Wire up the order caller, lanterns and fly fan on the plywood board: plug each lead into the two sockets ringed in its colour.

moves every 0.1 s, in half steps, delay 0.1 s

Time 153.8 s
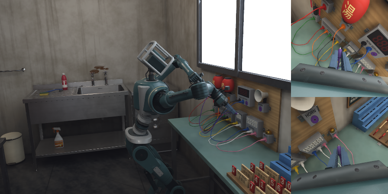C513 R641623646567569472466496406012e574576594 L624608717567565535563475426011e565551766

R565488501503464496500 L584510415488532489500
R565490503501466496500 L587518421487532491500
R564492507501466496500 L589524430487532491500
R567494509503464496500 L596534439485532491500
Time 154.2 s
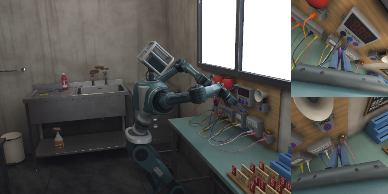C513 R655620646574567492491498400012e571580590 L642610699577562514543466416011e571560759

R566498509505466497500 L593538453485532493500
R553498509503472496500 L579536471487526493500
R537498507500480498500 L558528487491518496500
R520498504500488498500 L529516496
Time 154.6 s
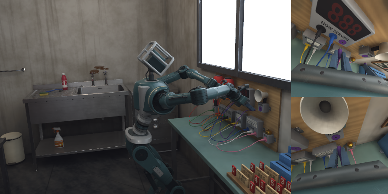C513 R669619648575565511515500401012e573582590 L661617688581558491522456413011e577572756

Re502496502 L508508500498502500500
hold
L500500502
hold
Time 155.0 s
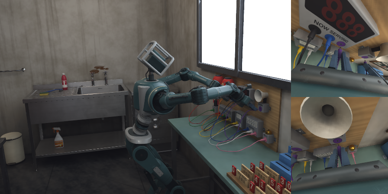C513 R671619648575564515520500402012e574581591 L664619688581557486518454413011e579575757

hold
hold
hold
hold
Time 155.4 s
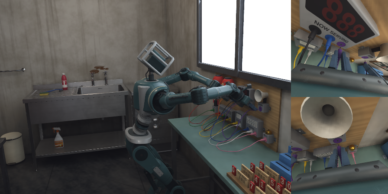C513 R671619649575564515520500402012e574581591 L665619688581557487518454413011e579575757

hold
hold
hold
hold
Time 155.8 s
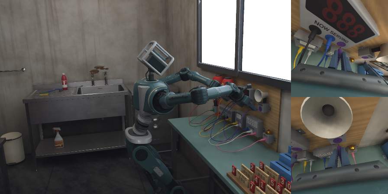C513 R671619648575564515520500402012e574581591 L665619688581557487518454413011e579575757

hold
hold
hold
hold
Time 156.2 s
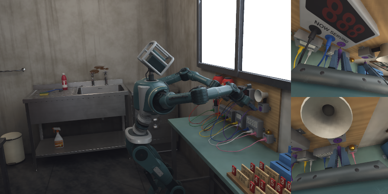C513 R671619648575564515520500402012e573581591 L665619688581557487518454413011e579575757

hold
hold
hold
hold
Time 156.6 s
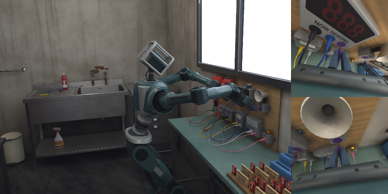C513 R671619648575564515520500402012e573581591 L665619688581557487518454413011e579575757

hold
hold
hold
hold
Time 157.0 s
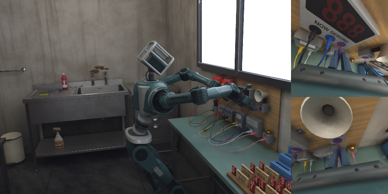C513 R671619648575564515520500402012e573581591 L665619688581557487518454413011e579575757

R505498503 L506500501
R511498504 L510502500
R512500502 L512502500500502500500
R510500502 L512500502
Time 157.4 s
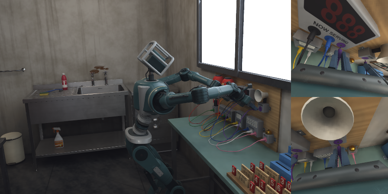C513 R673619649575564515520500402012e574581592 L666619688581557486518454413011e579576756

R510500502 L510500502
R509500504 L510500502
R512500502 L511500504
R514498503 L515500507500498498500
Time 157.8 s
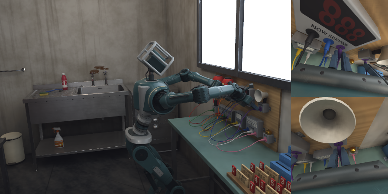C513 R675619649575564515520500402012e576581593 L668619688581557486517454413011e579577756

R518500504 L522500511
R522498504500500498500 L528500514501498496500
R522498502501500496500 L531498516
R522498502 L529498516
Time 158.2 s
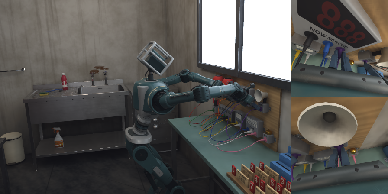C513 R677619650575565515520500402012e578580595 L670619689581557485517454413011e579578755

R518498502 L529498518
hold
hold
hold
R514498501 L524498515
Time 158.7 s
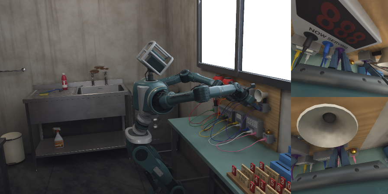C513 R677619650575564515520500402012e578580595 L670619689581557485517454413011e580579755

R512496500 L518496512
R510500502 L516500509
R508502502500500498500 L513502507500496498500
R502500500500500500500 L505500503500498500500
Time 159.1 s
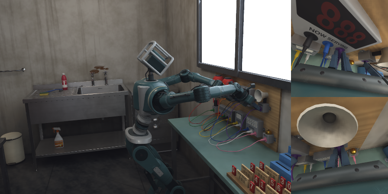C513 R677619650575564515520500402012e578580595 L670619689581557486517454413011e580578755

R498500500 L498500500
R496500499 L496500497
L496500499500500500500
hold
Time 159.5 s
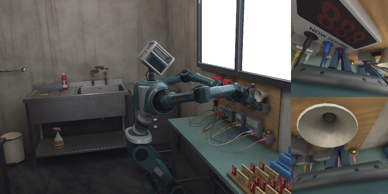C513 R677619650575564515520500402012e578580595 L670619689581557486517454413011e579578755

R496500499500500502500
R496500499
hold
R496500499500500500512 L496500497500500502512
R498500500 L498500498
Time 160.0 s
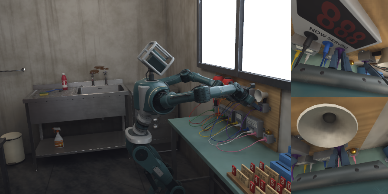C513 R677619650575564515520500402012e578580595 L670619689581557486517454413011e579578755

R500500500
hold
R498498500 L496498499
R485488495 L483488503
